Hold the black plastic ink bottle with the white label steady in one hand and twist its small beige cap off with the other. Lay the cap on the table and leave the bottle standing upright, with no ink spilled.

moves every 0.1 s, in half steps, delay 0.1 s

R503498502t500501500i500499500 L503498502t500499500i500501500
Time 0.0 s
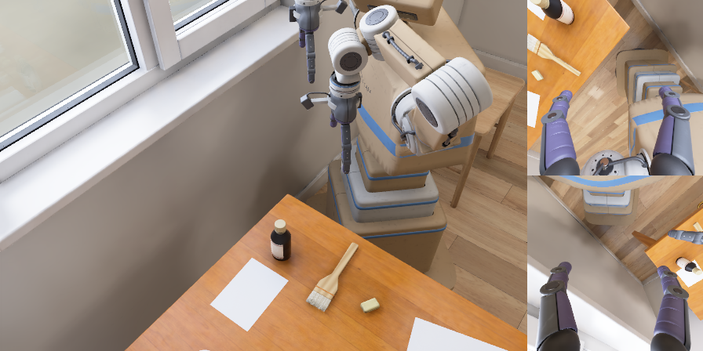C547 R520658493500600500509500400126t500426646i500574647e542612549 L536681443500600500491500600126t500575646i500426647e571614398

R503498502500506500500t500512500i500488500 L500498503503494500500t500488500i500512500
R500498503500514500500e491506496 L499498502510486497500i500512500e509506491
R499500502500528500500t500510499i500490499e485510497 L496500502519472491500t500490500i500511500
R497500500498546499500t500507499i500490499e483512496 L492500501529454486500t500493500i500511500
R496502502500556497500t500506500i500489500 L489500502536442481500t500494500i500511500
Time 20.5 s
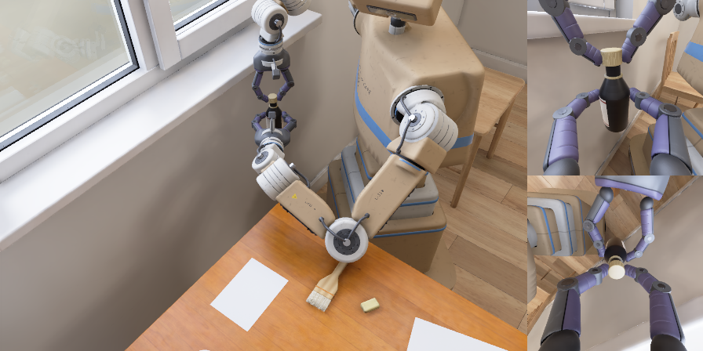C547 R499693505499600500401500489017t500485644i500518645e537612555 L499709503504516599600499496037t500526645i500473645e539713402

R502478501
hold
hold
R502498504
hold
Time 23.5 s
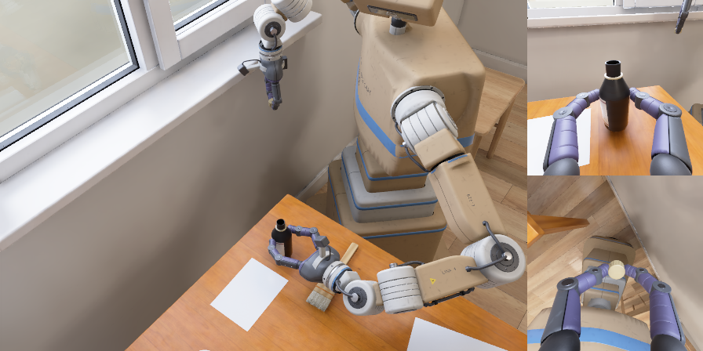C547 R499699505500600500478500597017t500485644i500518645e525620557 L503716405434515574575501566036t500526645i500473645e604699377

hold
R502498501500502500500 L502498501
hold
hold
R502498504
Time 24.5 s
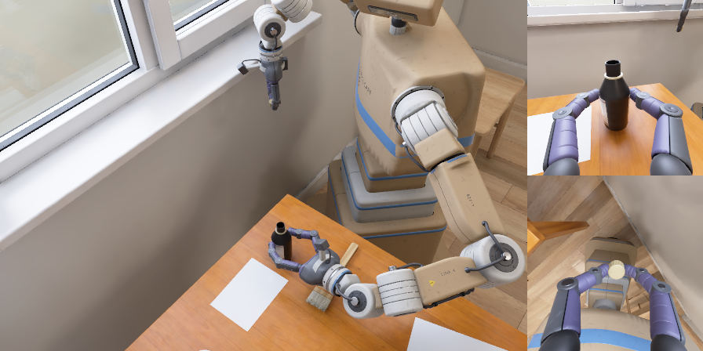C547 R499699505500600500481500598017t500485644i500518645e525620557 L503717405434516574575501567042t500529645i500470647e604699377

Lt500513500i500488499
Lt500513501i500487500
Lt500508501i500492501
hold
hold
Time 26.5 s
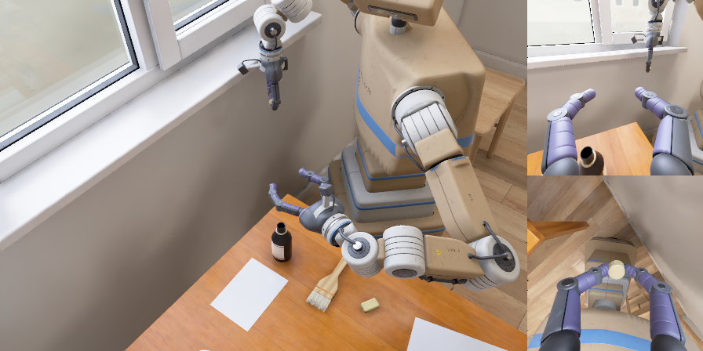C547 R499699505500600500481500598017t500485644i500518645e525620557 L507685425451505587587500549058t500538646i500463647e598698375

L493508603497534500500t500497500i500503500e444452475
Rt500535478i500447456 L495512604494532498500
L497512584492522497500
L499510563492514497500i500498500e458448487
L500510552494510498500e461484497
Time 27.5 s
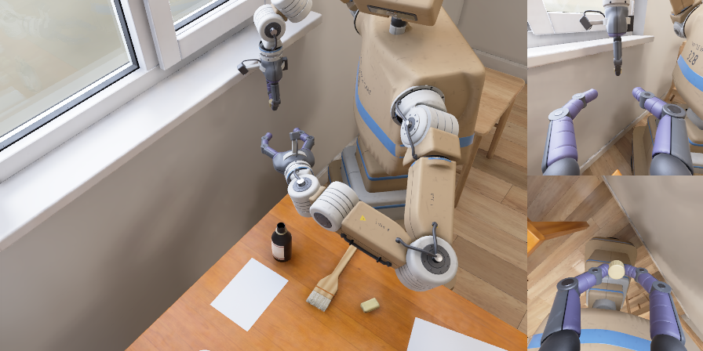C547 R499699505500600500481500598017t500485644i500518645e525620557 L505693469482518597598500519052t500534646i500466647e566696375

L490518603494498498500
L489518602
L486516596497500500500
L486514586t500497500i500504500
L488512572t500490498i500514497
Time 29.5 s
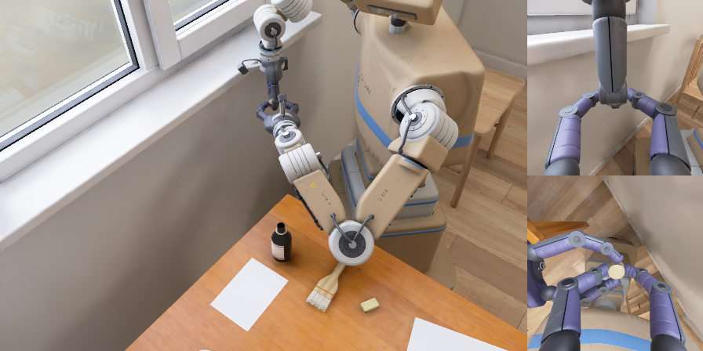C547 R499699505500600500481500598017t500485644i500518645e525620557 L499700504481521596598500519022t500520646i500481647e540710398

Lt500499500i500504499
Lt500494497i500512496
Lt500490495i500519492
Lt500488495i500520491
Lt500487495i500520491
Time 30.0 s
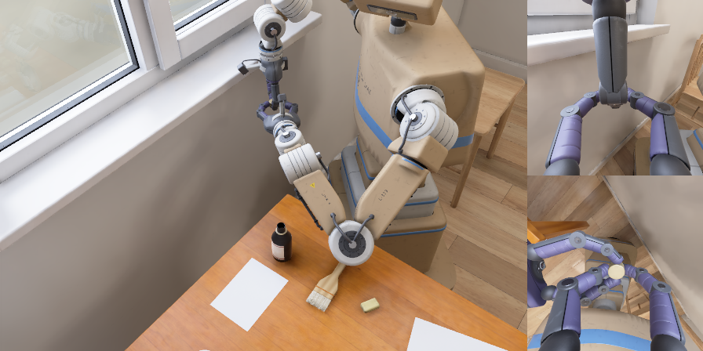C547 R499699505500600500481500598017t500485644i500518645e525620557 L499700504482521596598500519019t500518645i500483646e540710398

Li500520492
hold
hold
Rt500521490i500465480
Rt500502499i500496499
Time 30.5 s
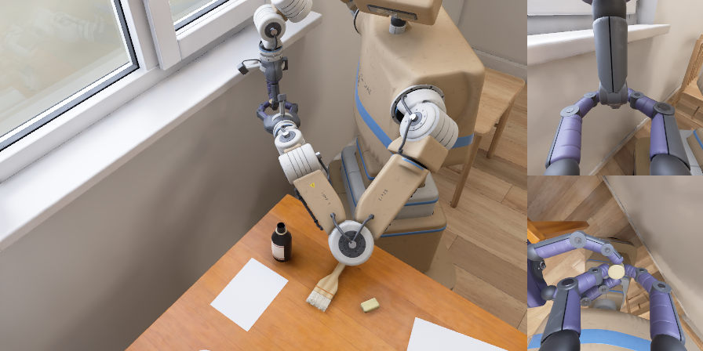C547 R499699505500600500481500598017t500485645i500518645e525620557 L499700504482521596598500519019t500518645i500483646e540710398

Rt500498500i500501500
Rt500497500i500503500
Rt500492500i500507500
Rt500490500i500509500
Rt500492501i500506501
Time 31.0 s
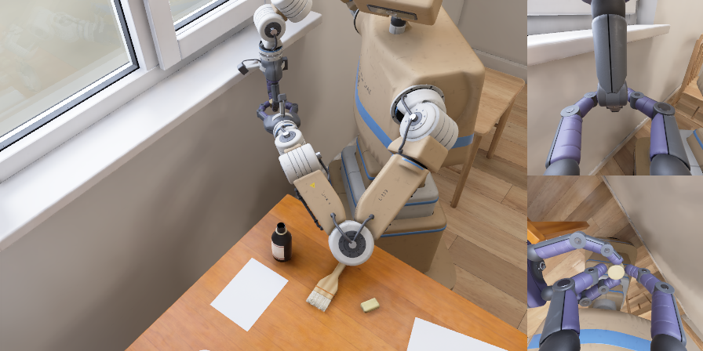C547 R499699505500600500481500598034t500475645i500525646e525620557 L499700504482521596598500519018t500518646i500483646e540710398

hold
R503492502t500498501i500501501
R503484502i500501500
R502468501t500499500
R502446501
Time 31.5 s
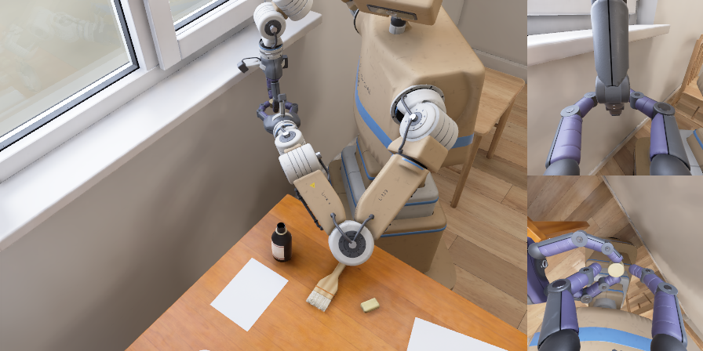C547 R499696505500600500481500598042t500471646i500529647e526618557 L499700504482521596598500519018t500518646i500483646e540710398

R503430502
R503428502
R502442504
R503472502
hold
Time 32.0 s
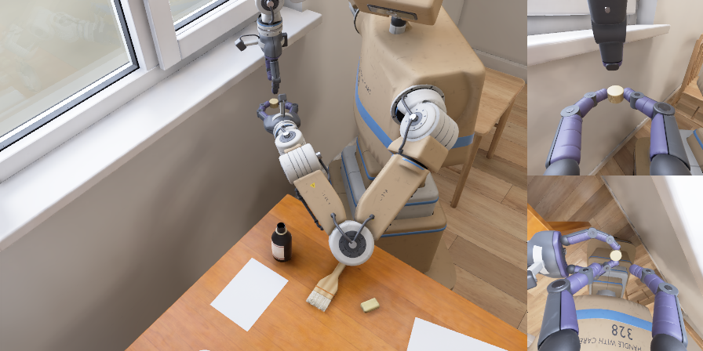C547 R499682505500600500481500598042t500470646i500529647e535613554 L499700504482521596598500519018t500518646i500483646e540710398

hold
hold
hold
hold
R502500504
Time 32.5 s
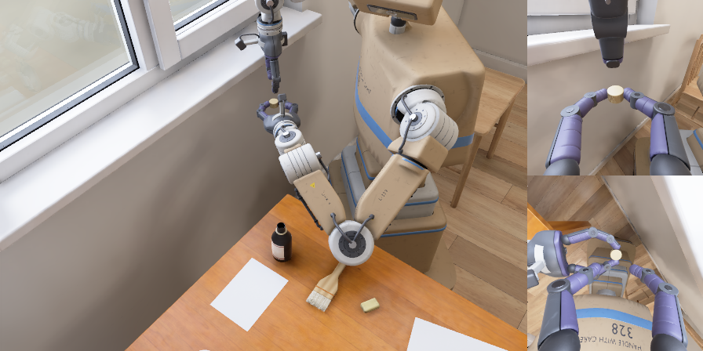C547 R499682505500600500481500598042t500470646i500529647e535613553 L499700504482521596598500519018t500518646i500483646e540710398

hold
hold
hold
L505496489
L509494470500498500500
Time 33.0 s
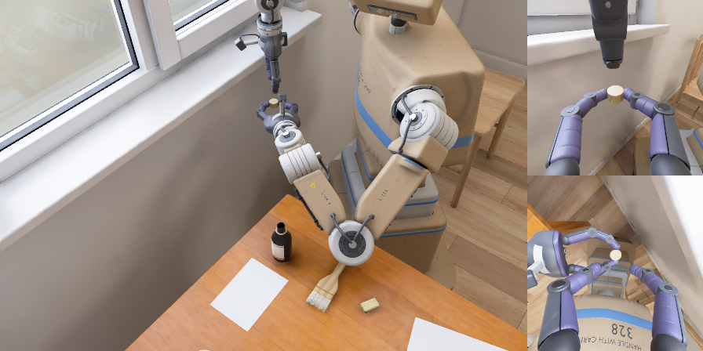C547 R499682505500600500481500598042t500470646i500529647e535613554 L499700503482521596598500519018t500518646i500483646e541710397

L521496439
L531500414500496500500
L539508407500494500500
L545516409498492499500
L550526413500494497500
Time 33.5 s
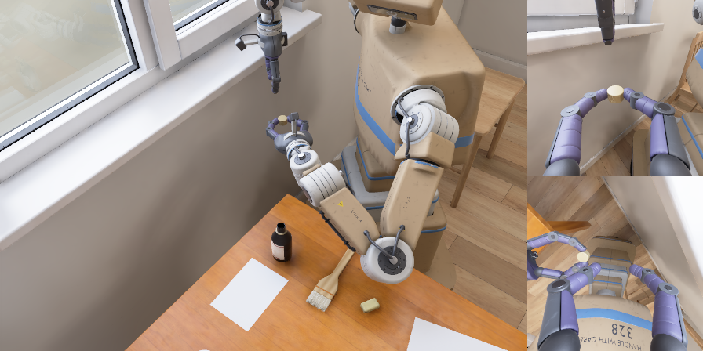C547 R499682505500600500481500598042t500470646i500529647e535613554 L507702482476522595597500524018t500518646i500483646e562704380

L551530418502496497500
L546528428502496497500e600400453
L541524438502498497500e567378464
L531518456504500498500e527376480
R500498503 L524514466e491378491
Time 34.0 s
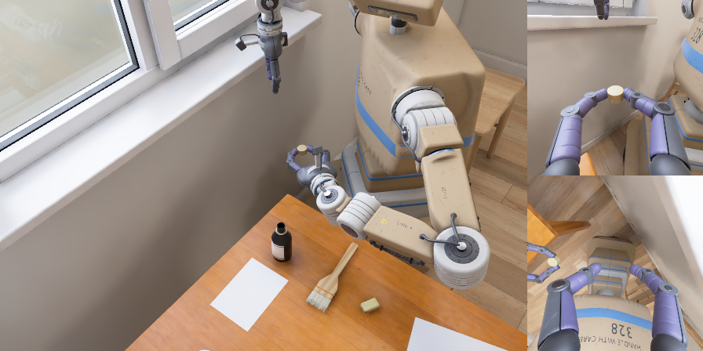C547 R499682505500600500481500598042t500470646i500529647e535614554 L518709464475520595596496527018t500518646i500483646e584676368

L528518456504498498500
L535520447502494497500
L541522428501488498500
L545522416498484499500
L542520412496476499500
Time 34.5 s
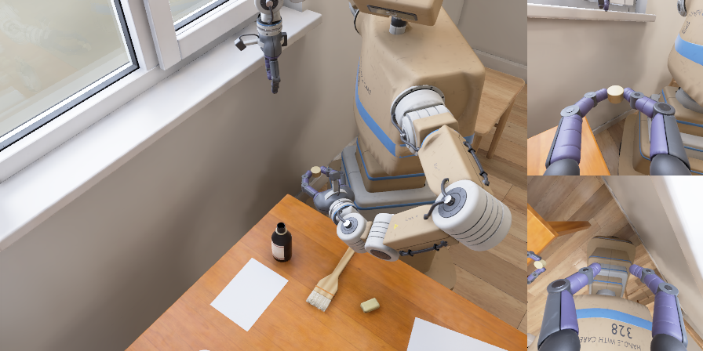C547 R499682505500600500481500598042t500470646i500529647e535614554 L527715447468521592594494534018t500518646i500483646e581650371

L536516415490472500500
L527512424487470501500
L518512429487470501500
L509522433489474502500
L503536436492482501500
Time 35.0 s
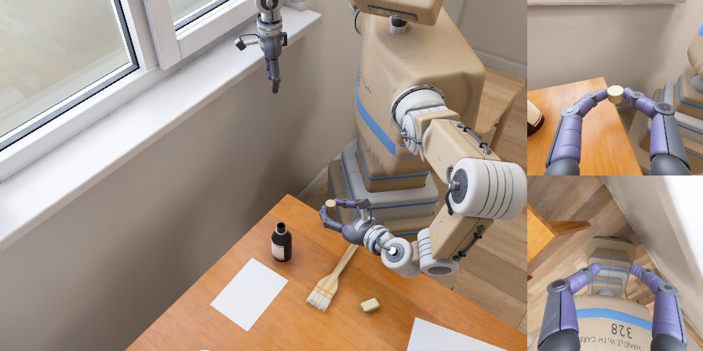C547 R499682505500600500481500598042t500470646i500529647e535614554 L533720425445530578582499558018t500518646i500483646e585642374

L500544458i500519493
L501546478500496500500
L500534493
L500520500
L500508503
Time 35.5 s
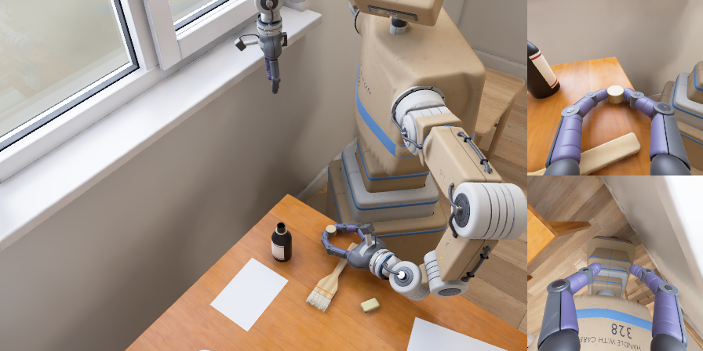C547 R499682505500600500481500598042t500470646i500529647e535614554 L533731418442530576579500561018t500518645i500483647e587652371

hold
hold
Lt500490497i500514495
Lt500497499i500505499
Lt500501500i500499500
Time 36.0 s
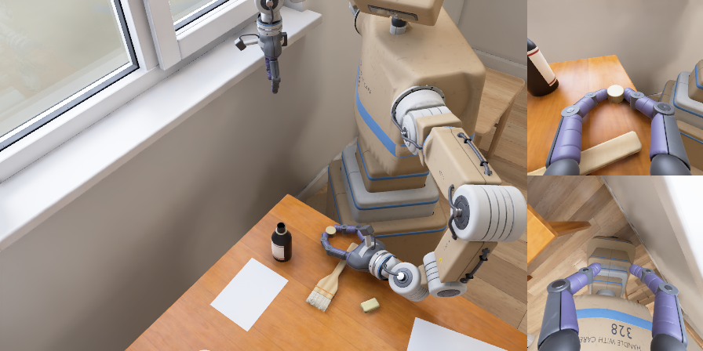C547 R499682505500600500481500598042t500470646i500529647e535614554 L533731418442530575579500561019t500519646i500483647e587652371

Lt500503500i500497500
Lt500505500i500495500
Lt500511500i500488500
Lt500508500i500490500
Lt500504500
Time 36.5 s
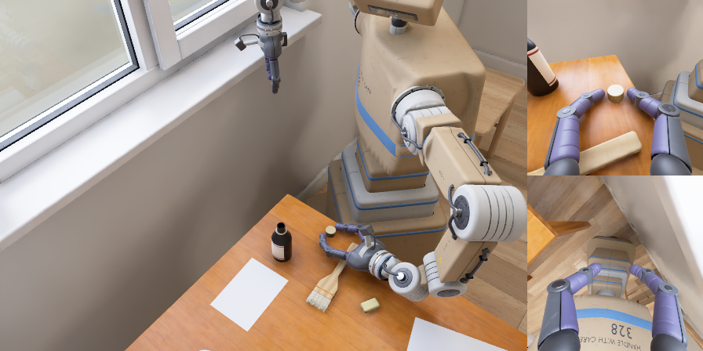C547 R499682505500600500481500598042t500470646i500529647e535614554 L533731418442531575579500561040t500529646i500473647e587652371

Li500498499
hold
L502496501t500504500i500496500
L503490500
L504480498
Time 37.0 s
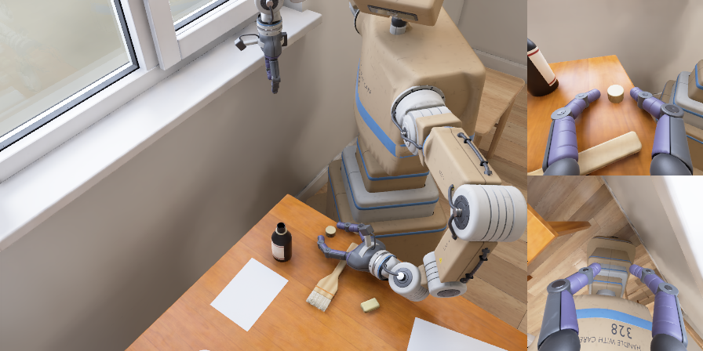C547 R499682505500600500481500598042t500470646i500529647e535614554 L533731418442530575579500561048t500533646i500468647e587652371

L509466494
L514454488
L519442479e497452518
L522438476e503452520
L524436473
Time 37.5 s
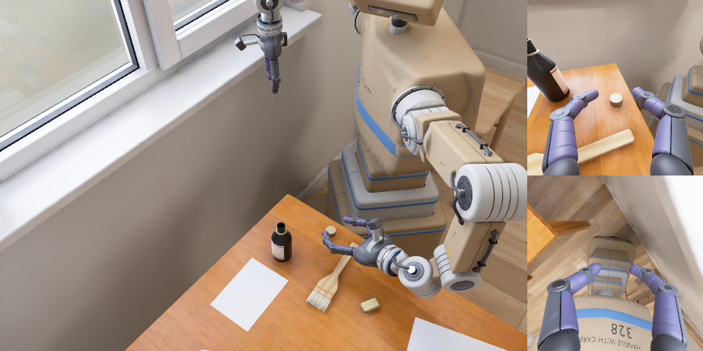C547 R499682505500600500481500598042t500470646i500529647e535614554 L536718414442531575579500561050t500534646i500467647e587640375

L525440471
L522452476
L515468486
L507482493
hold
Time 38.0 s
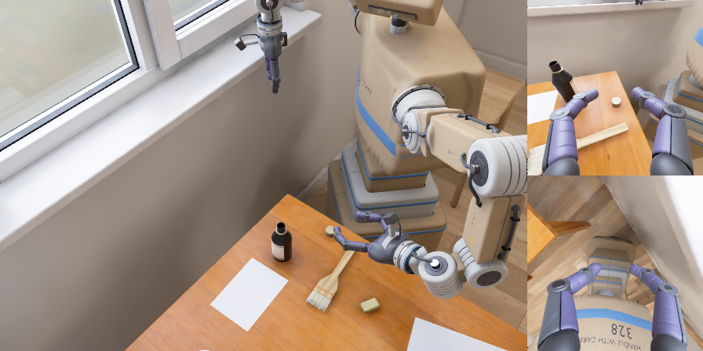C547 R499682505500600500481500598042t500470646i500529647e535614554 L541708408442531575579500561050t500534646i500467647e591634379

hold
hold
hold
hold
hold
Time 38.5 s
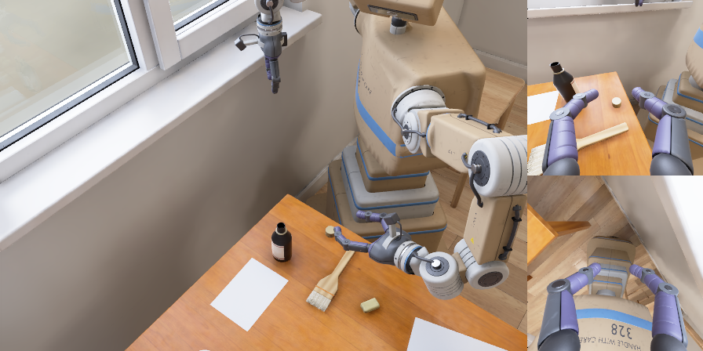C547 R499682505500600500481500598042t500470646i500529647e535614554 L541708408442530575579500561050t500534646i500467647e592634379

hold
hold
hold
hold
hold
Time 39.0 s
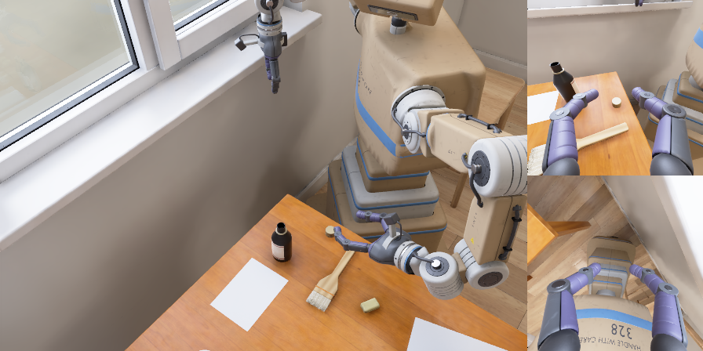C547 R499682505500600500481500598042t500470646i500529647e535614554 L540708408442530575579500561050t500534646i500467647e592634379

hold
hold
hold
hold
hold
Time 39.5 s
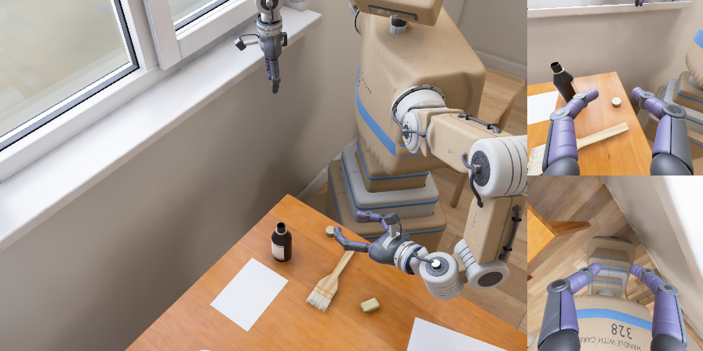C547 R499682505500600500481500598042t500470646i500529647e535614554 L540708408442530575579500561050t500534646i500467647e592634379

done
